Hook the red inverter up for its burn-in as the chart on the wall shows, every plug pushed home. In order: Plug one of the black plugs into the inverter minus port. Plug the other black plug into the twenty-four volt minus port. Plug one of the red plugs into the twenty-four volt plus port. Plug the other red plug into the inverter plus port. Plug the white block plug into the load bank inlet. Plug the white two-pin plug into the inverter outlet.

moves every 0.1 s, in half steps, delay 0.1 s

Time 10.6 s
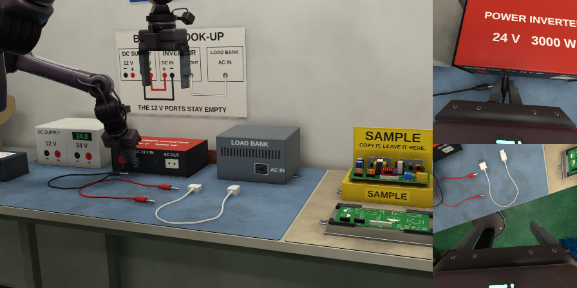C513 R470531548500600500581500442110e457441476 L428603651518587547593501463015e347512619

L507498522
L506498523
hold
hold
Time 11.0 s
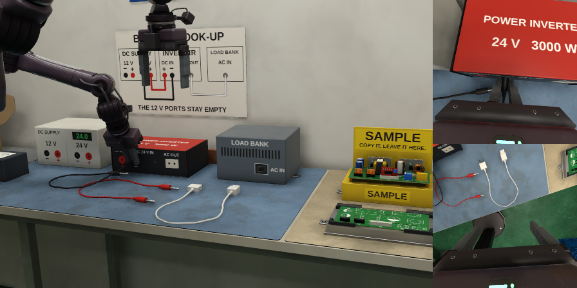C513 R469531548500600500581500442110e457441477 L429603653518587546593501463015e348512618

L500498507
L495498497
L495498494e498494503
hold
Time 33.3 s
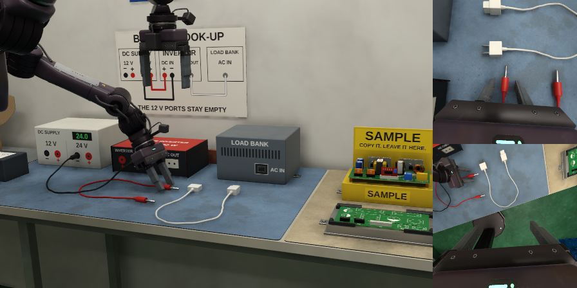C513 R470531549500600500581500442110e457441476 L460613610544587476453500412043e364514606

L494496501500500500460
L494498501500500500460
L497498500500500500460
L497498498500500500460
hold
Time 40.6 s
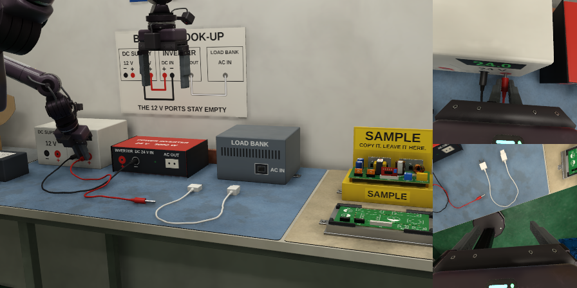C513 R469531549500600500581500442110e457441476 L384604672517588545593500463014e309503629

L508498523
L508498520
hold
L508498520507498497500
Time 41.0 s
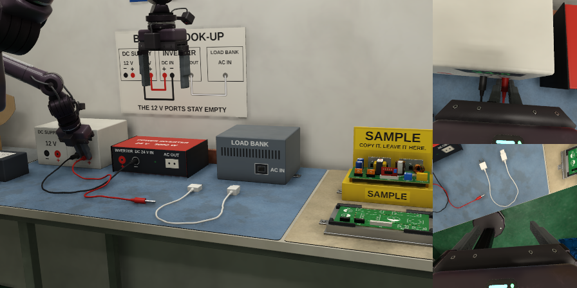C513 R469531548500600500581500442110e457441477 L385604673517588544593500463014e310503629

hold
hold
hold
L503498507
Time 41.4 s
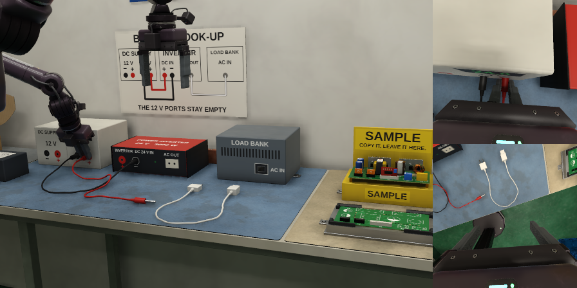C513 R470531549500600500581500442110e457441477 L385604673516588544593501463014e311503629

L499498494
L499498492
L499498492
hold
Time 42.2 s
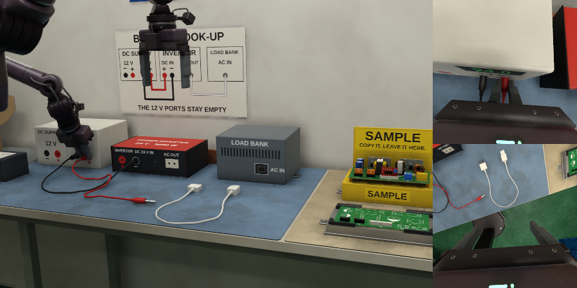C513 R470531549500600500581500442110e457441476 L385604673518587546593500464014e308503629

hold
L497498498
hold
L497494498500502500500
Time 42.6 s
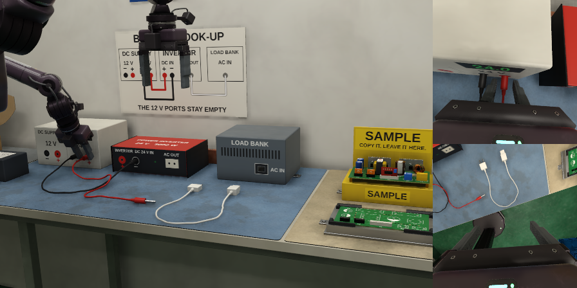C513 R470531549500600500581500442110e457441476 L385603672518587546593500464034e308503629

L494468484500506500500
L497440466500512500503e474466502
L514440442500524500500
L533460418502534501509
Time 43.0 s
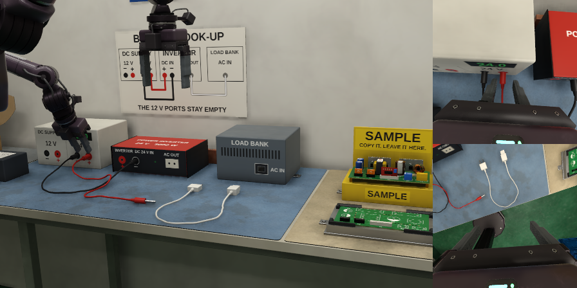C513 R470531549500600500581500442110e457441476 L385595667521587544590500457034e304499629

L549480410500540500500
L559492409500542500510
L561498409500542500500
L560500408500542500500e535500505
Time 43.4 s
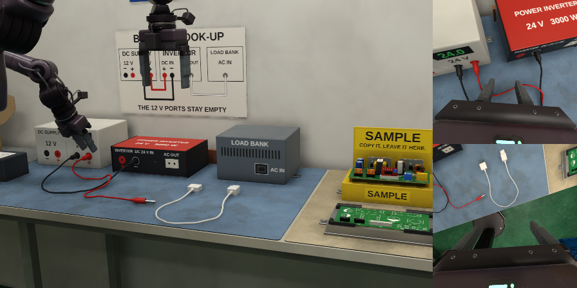C513 R470531549500600500581500442110e457441476 L396591648533587536573501432044e304497629

L557500408498542499500e539498503
L557500408500544500500e545500502
L555500407500544500500e550502498
L557500408500542497500e551502497
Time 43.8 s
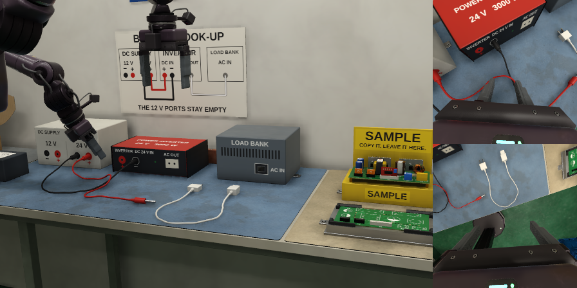C513 R470531549500600500581500442110e457441476 L410592627543587523547501412044e313497630

L557502408500542497500
L555502407500542500500
L555500407500542500500
L554500409498542499500
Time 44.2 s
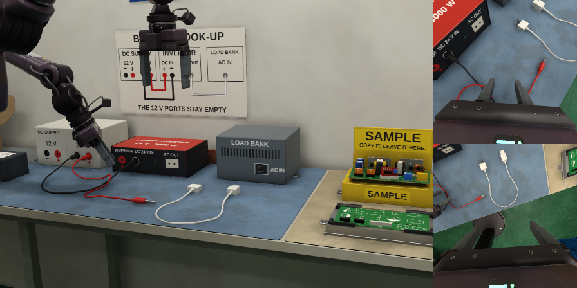C513 R470531549500600500581500442110e457441476 L423592607549587508516501401044e325498629

L550502411498542499500
L546506417500540500500
L536516435500532500500
L525524454498524499500
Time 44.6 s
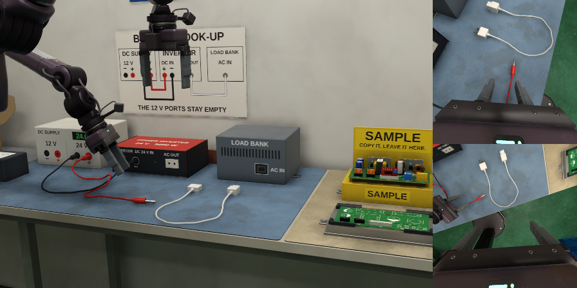C513 R470531549500600500581500442110e457441476 L434594588549587493485500401044e339499625

L510524475498514499500
L500518493501506498500
L496510499
L497502500
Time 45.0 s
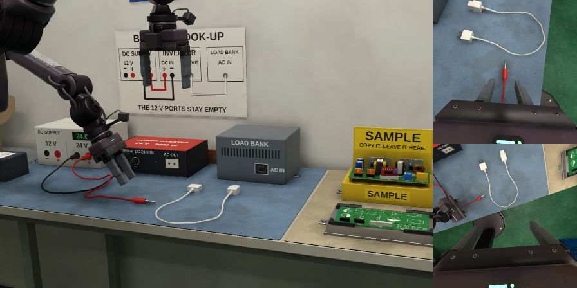C513 R470531549500600500581500442110e457441476 L437599584548587488476500403044e344502623

hold
hold
hold
hold
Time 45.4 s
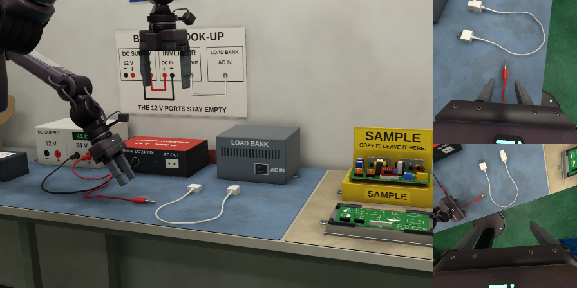C513 R470531549500600500581500442110e457441476 L437599584548587488476501403044e344503623

hold
hold
L496498499
L494498501
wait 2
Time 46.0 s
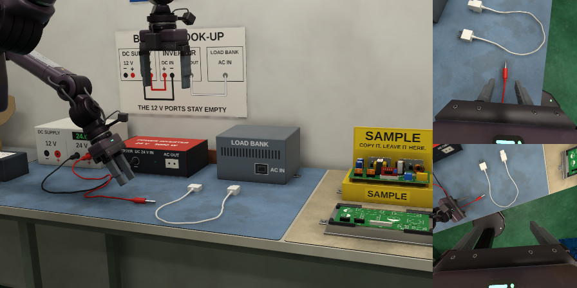C513 R470531549500600500581500442110e457441476 L437599584548587488476501403044e344503623

hold
L511516495500498500500
L526534491497494500500
L527538490497494500500
L523532492500496500500
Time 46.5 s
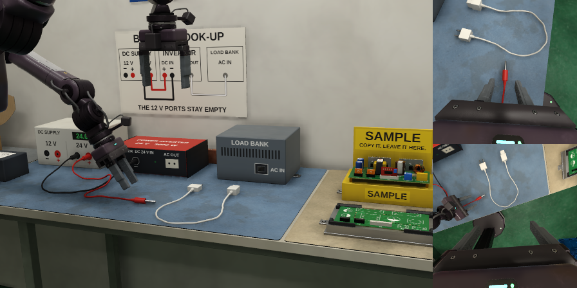C513 R470531549500600500581500442110e457441476 L439603583548587489478500403044e347506621

L513528495501498498500
L507524497e516512487
L504522498
L504518498
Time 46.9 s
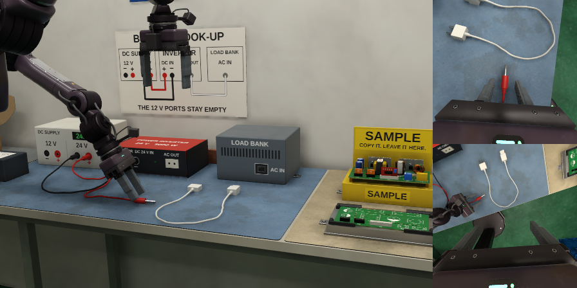C513 R470531549500600500581500442110e457441476 L444610582549587489480500402044e351510617

L501512498
hold
hold
L497496500500498500460
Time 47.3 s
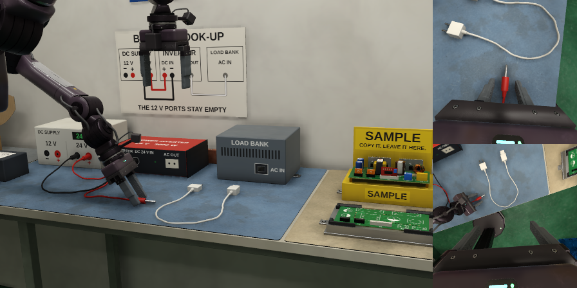C513 R470531549500600500581500442110e457441476 L445613582549587490480500402044e353512616

L497496500500498500460
L498498499500500500460
L498498499500500500460
hold
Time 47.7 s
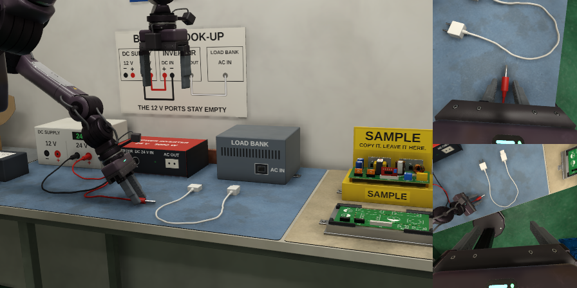C513 R470531549500600500581500442110e457441476 L445613582549587490480500402026e353512616

hold
hold
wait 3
L497460500500494500500
L494424505500486500500
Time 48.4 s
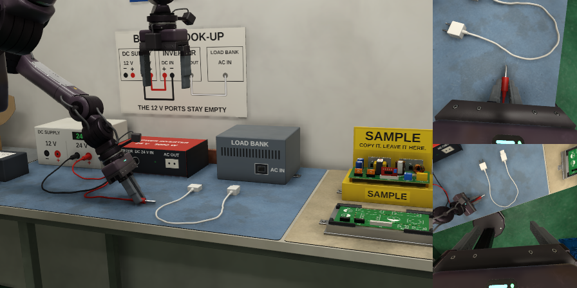C513 R470531549500600500581500442110e457441476 L444612582549587490481499402015e353512616

L484418526500472500500
L472432547500462500500
L461456566500454500500
L455478578500450500500
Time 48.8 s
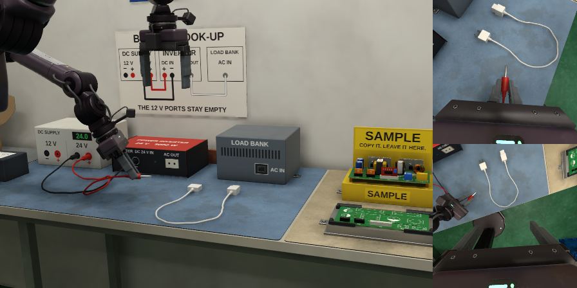C513 R470531549500600500581500442110e457441476 L441596589550587502504499400015e347504621

L452494583500448500500
L450500585500448500500
L449502584502448501500
L447500583502448501500e474500509
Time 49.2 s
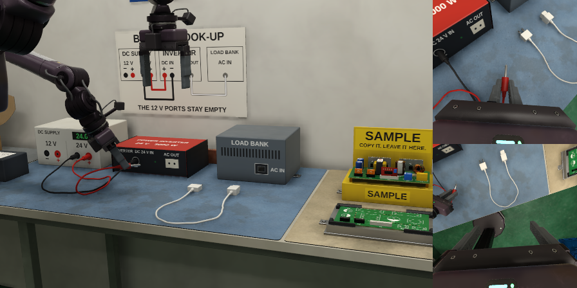C513 R470531549500600500581500442110e457441476 L432594605546587518539499408015e337504625

L447500583501450498500
L446500584501450498500
L447504583500450500500
L452506579502452501500
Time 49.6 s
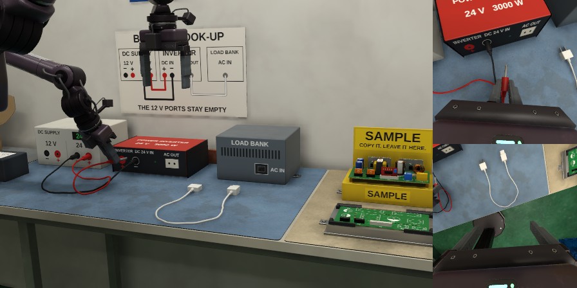C513 R470531549500600500581500442110e457441476 L420595624536586535571499430015e330505627

L461510566502458501500
L471516553500468500500
L484526540500478500500
L497532532502484501500
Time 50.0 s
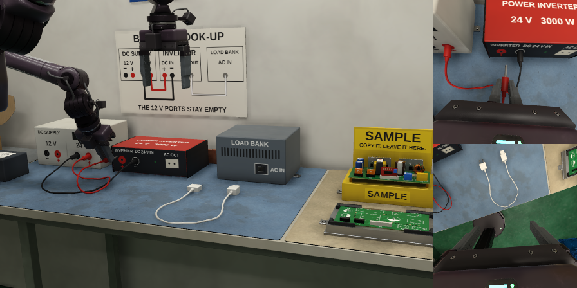C513 R470531549500600500581500442110e457441476 L411598641522587545590499457015e328508627

L502528518502492501500
L500516510500496500500
L499506504
hold
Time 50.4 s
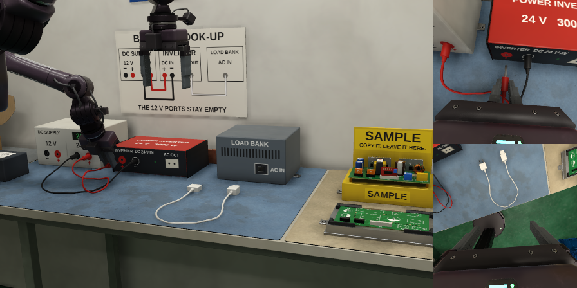C513 R470531549500600500581500442110e457441476 L412604645518587546593500463015e331511626

hold
L501498513
L505498528
L507496529501500498500
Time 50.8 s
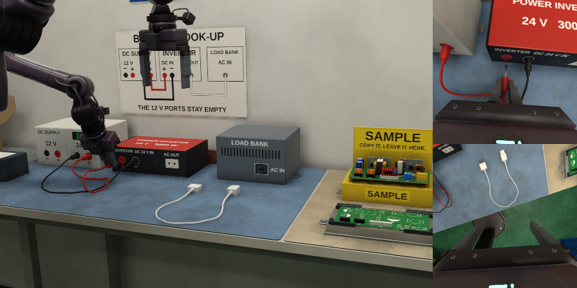C513 R470531549500600500581500442110e457441476 L412604647518587546593500463015e331511626

L508496527
L507498525
L507498522
L508500527
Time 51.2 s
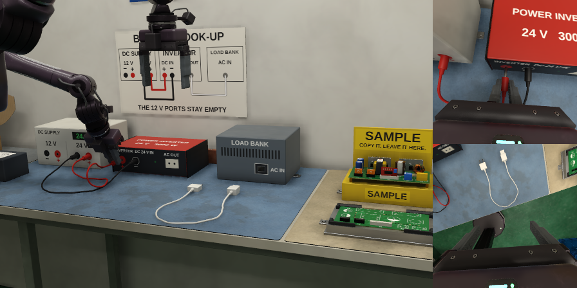C513 R470531549500600500581500442110e457441476 L415603652519586546593500463015e332510625

L508500527
L508500530
L509498533
L510498531
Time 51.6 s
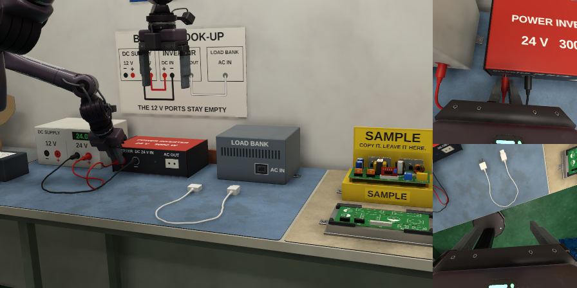C513 R470531548500600500581500442110e457441476 L416604656519587546593500463015e334511625

L506498523
hold
hold
hold
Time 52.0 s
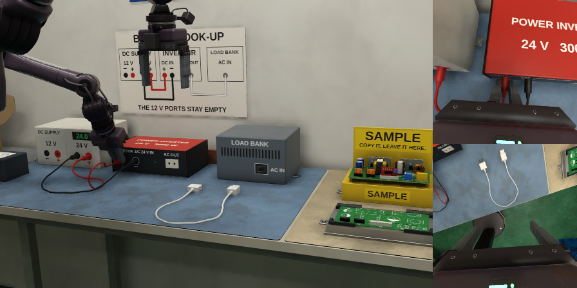C513 R470531548500600500581500442110e457441477 L417604657518587545593500463015e336511624

L498498506e502494501
L495498494
L493496493
L493496493
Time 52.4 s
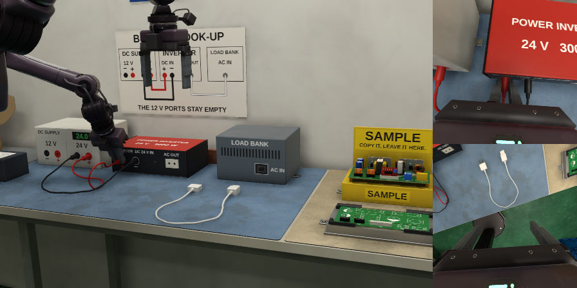C513 R470532550500600500581500442110e457441477 L417604657519586547593500463015e335510625

hold
hold
L493496493500500500519
hold
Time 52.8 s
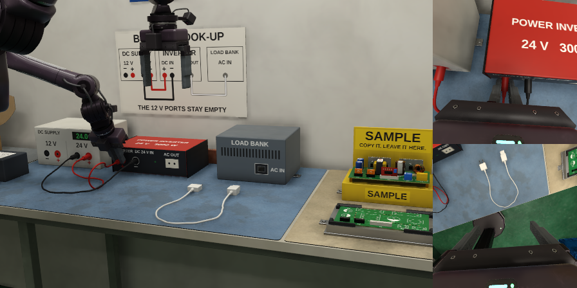C513 R470531549500600500581500442110e457441476 L417604657519586547593499463015e335510625

hold
hold
hold
L496496495
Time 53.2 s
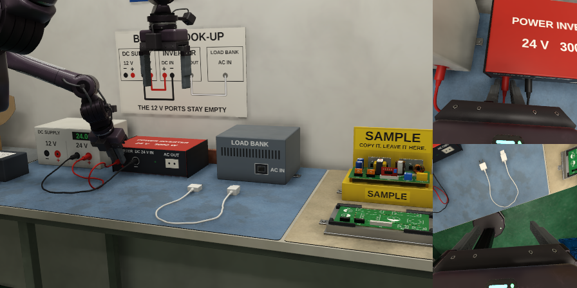C513 R470531549500600500581500442110e457441476 L416604657519586547593499463029e334509625

hold
hold
L498496496
L493470485
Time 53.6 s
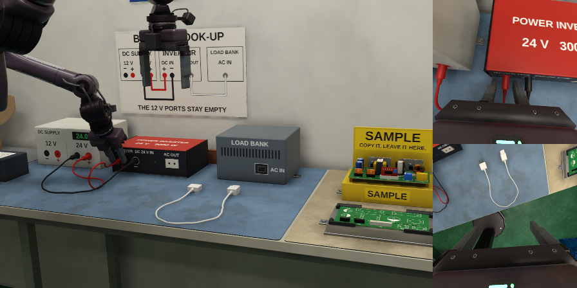C513 R470532549500600500581500442110e457441476 L416604656519586547593499463034e334510625

L485444472500500500511
L477440452
L472448432500500500522
L469466419
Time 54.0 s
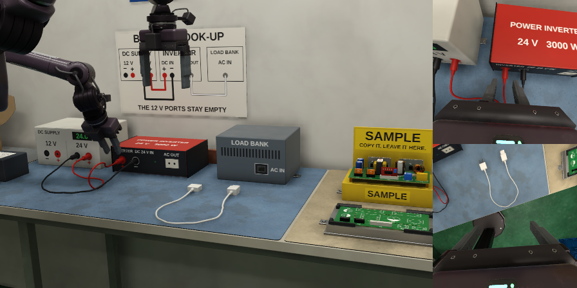C513 R470531549500600500581500442110e457441476 L413593648519586547593499463034e330506627

L468482417
L469492422
L474494436e512498496
L485496462e512498496
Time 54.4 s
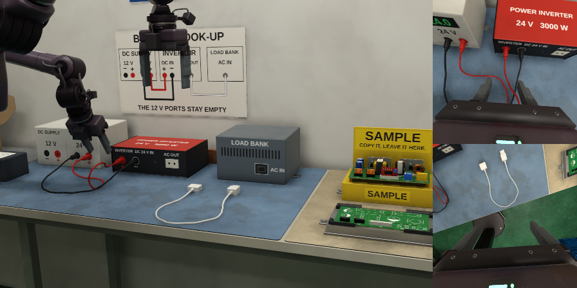C513 R470531549500600500581500442110e457441476 L407589631520586547593499463056e328506628

L494498488
hold
hold
B500498500
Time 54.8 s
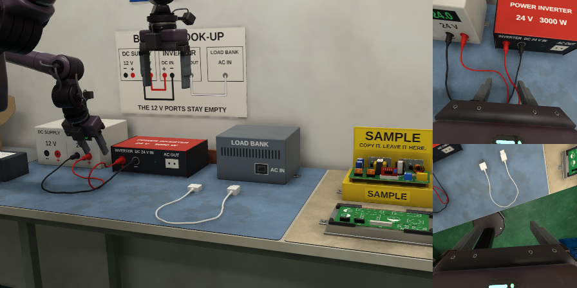C513 R470531549500600500581500442110e457441476 L406589628519586547593499463056e329505627

L497500498 B502493500
B504486500
B506478500
B508470500
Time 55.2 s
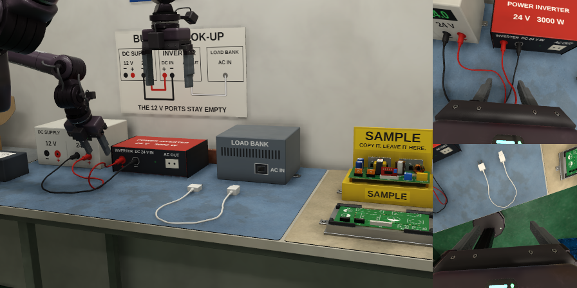C513 R473531548500600500581500442110e460441475 L409589627519586546593499463056e332505626

B510463500
B512458500
B513453500
B514449500
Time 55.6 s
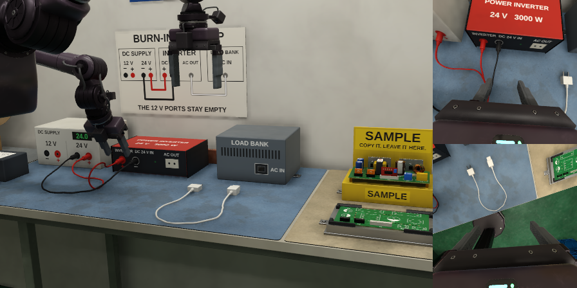C513 R490531542500600500581500442110e475441470 L426589621519586546593499463056e347505621

B515446501
B515443501
B516441500
B516441500
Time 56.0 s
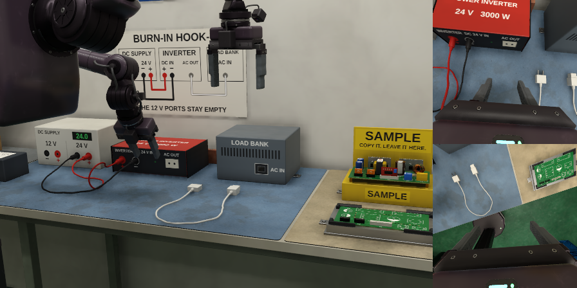C513 R514531533500600500581500442110e499441461 L450589612519586546593499463056e370505612

B516442500
B515442500
B515445500
B514448500
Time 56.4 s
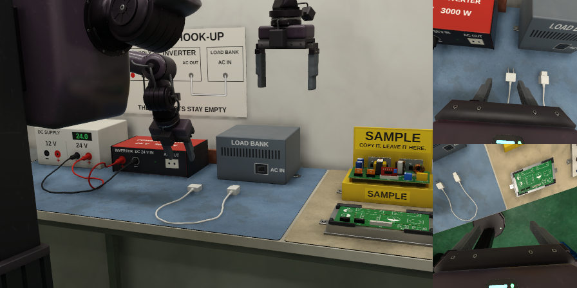C513 R540532523500600500581500442110e524441451 L475589602519586546593500463056e396505602

B513453500
L494498501500500500500 B512458501
B510464501
B508470500
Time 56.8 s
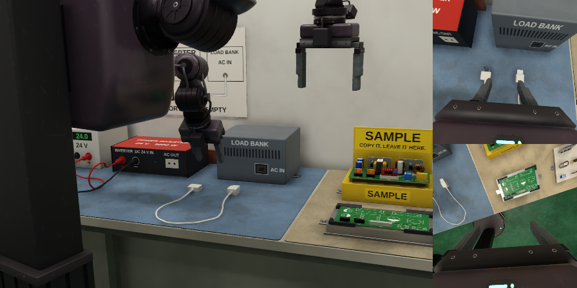C513 R560532516500600500581500442110e545441444 L495589595519586547593500463056e416505595

B506476500
B504484500
B502492500
hold
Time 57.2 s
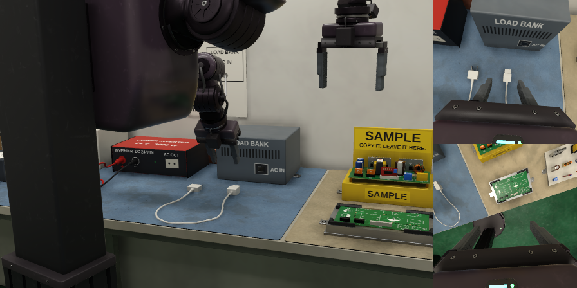C513 R569532512499600500581500442110e556441440 L504589591518586547593500463056e427505591

hold
hold
hold
hold
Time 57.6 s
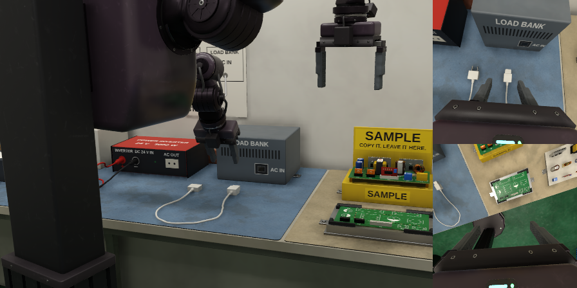C513 R568531513500600500581500442110e556441440 L503589592519586547593500463056e427505591

hold
hold
hold
hold
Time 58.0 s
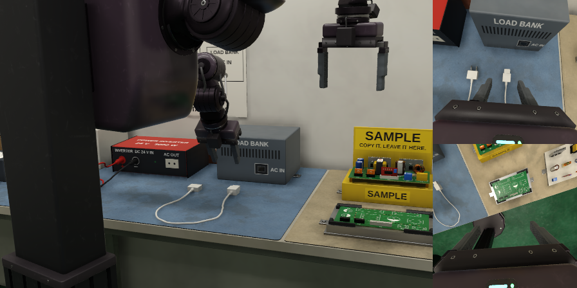C513 R569531513500600500581500442110e556441440 L504589591519586547593500463056e428505590

L502522504
L509546509
L510556510
L511554508
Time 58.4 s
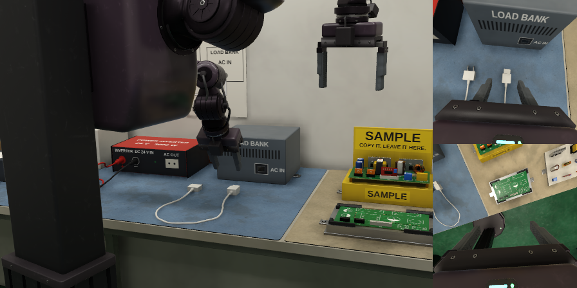C513 R568531513500600500581500442110e556441440 L505596593518587547593500463056e428508590

L510552507
L507546507
L503538507
L503528507
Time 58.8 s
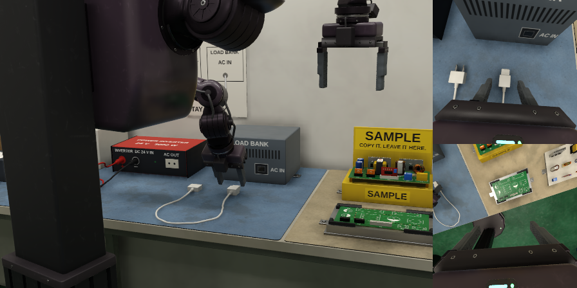C513 R569531513500600500581500442110e556441440 L508607595518587547593500463056e431513588

L501526506
L499522504
L499512502
hold
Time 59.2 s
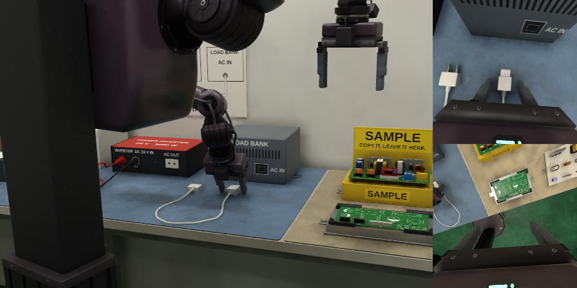C513 R569531513500600500581500442110e556441440 L508613596518586547593500463056e432515587

hold
L498498499500500500460
L498498499500500500460
L498500499500500500460
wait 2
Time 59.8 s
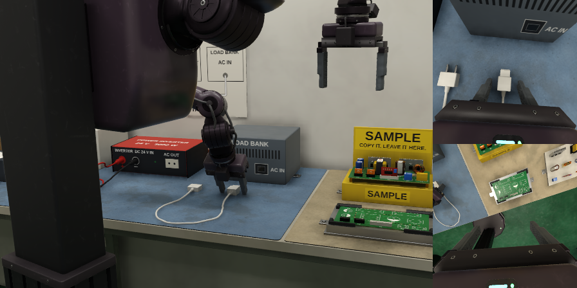C513 R569531513500600500581500442110e556441440 L509613596519587547593500463056e432516587

L496498499500500500460
L496498499500500500471
hold
L498498499
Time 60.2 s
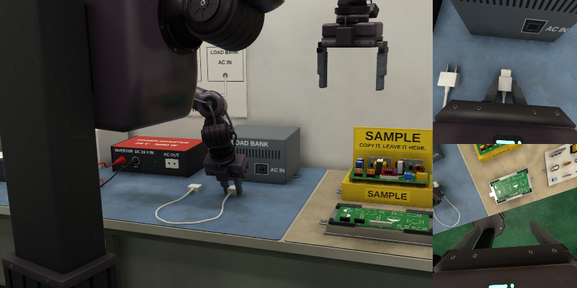C513 R569531513500600500581500442110e556441440 L509613596518587547593500463027e432516587

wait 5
L502468501
L510442507
L536448522
L558470536
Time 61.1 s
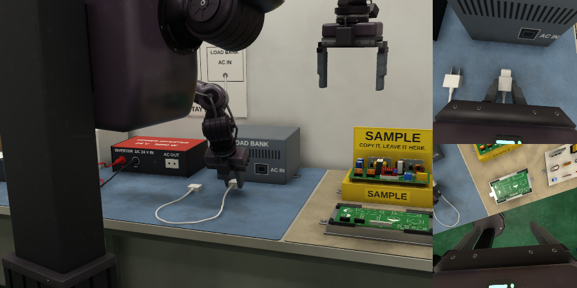C513 R568531513500600500581500442110e556441440 L510606597519586547593500463027e432513587

L564486538e553490483
L558494533e547496482
L536502525e533502484
L517506514e520502489
